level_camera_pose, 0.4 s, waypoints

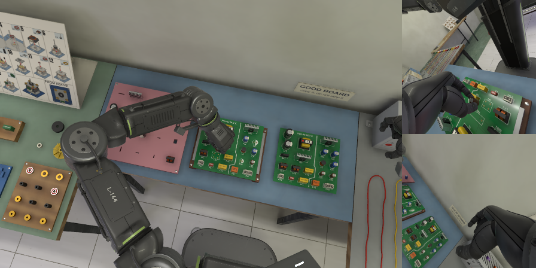R 399 653 206, 0 100 0, -4 0 100, 29, tips 13 10 104, 12 68 105, 6 37 63, -8 34 56, -18 32 50. L 51 920 267, -1 100 0, -76 -1 65, 2, tips 13 -28 104, 13 -48 105, 6 -38 53, -8 -35 47, -18 -35 42. Base. Camera 1009, 0 95 32, 100 0 0
R600663302500600500496500600029t500500500i500500500m500500500r500500500l500500500 L513730317499600500424499565002t500500500i500500500m500500500r500500500l500500500 B500500500

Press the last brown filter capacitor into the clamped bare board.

R600663302500600500497500600030r500501499 L533734312500600500445500583000t501487496i502512496r500501500l500501501
